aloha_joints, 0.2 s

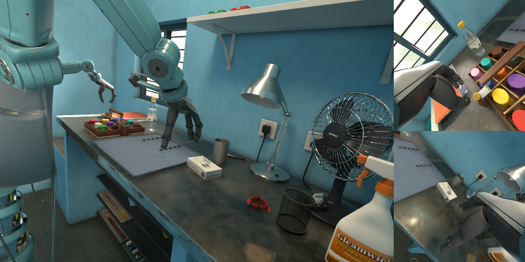R joints 23 147 -57 127 -1 15 118, 302 -500 206, 0 0 -100, 100 0 0, 96, tips 15 -12 123, 21 106 124, 4 106 125. L joints 72 60 -54 92 68 -69 16, 578 355 164, 1 0 -100, -98 20 -1, 34, tips 16 -22 124, 21 -71 125, 4 -72 126. Torso joints 330. Base. Camera -102 -837 376, 79 56 -25, 60 -79 13
[1.253, 1.039, -0.942, 1.608, 1.183, -1.200, 0.283, 0.36, 0.016, -0.022, 0.124, 0.021, -0.071, 0.125, 0.004, -0.072, 0.126, 0.410, 2.557, -0.989, 2.211, -0.013, 0.263, 2.059, 1.00, 0.015, -0.012, 0.123, 0.021, 0.106, 0.124, 0.004, 0.106, 0.125, 0.330, 0.000, 0.000, 0.000]

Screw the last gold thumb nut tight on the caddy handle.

[1.346, 1.029, -0.946, 1.592, 1.222, -1.281, 0.274, 0.36, 0.016, -0.022, 0.124, 0.021, -0.071, 0.125, 0.004, -0.072, 0.126, 0.408, 2.554, -0.990, 2.212, -0.014, 0.259, 2.058, 1.00, 0.015, -0.012, 0.123, 0.021, 0.106, 0.124, 0.004, 0.106, 0.125, 0.331, 0.000, 0.000, 0.000]
